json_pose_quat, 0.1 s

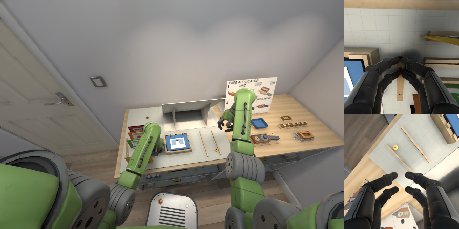R 540 -272 175, 0 0 -100, 46 89 0, 15, tips 18 -16 147, 18 15 146, -18 15 146, -18 -15 146. L 405 146 29, 1 -1 -100, -25 97 -1, 2, tips 19 5 147, 18 -12 147, -18 -12 147, -18 8 147. Base. Head 7 51. Camera 107 8 784, 63 8 -77, 12 -99 0
{"right": {"position": [0.540, -0.272, 0.175], "rotation": [0.002, -0.239, -0.971, -0.002], "gripper": 0.015, "thumb": [0.018, -0.016, 0.147], "index": [0.018, 0.015, 0.146], "middle": [-0.018, 0.015, 0.146], "ring": [-0.018, -0.015, 0.146]}, "left": {"position": [0.405, 0.146, 0.029], "rotation": [0.003, -0.127, 0.992, -0.005], "gripper": 0.002, "thumb": [0.019, 0.005, 0.147], "index": [0.018, -0.012, 0.147], "middle": [-0.018, -0.012, 0.147], "ring": [-0.018, 0.008, 0.147]}, "base": [0.000, 0.000, 0.000], "head": [0.125, 0.882]}

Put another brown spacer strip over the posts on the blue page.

{"right": {"position": [0.541, -0.272, 0.175], "rotation": [0.002, -0.239, -0.971, -0.001], "gripper": 0.016, "thumb": [0.018, -0.016, 0.146], "index": [0.018, 0.016, 0.146], "middle": [-0.018, 0.016, 0.146], "ring": [-0.018, -0.016, 0.146]}, "left": {"position": [0.403, 0.148, 0.024], "rotation": [0.001, -0.127, 0.992, -0.001], "gripper": 0.000, "thumb": [0.019, -0.001, 0.144], "index": [0.018, 0.000, 0.143], "middle": [-0.018, 0.000, 0.143], "ring": [-0.018, -0.003, 0.143]}}
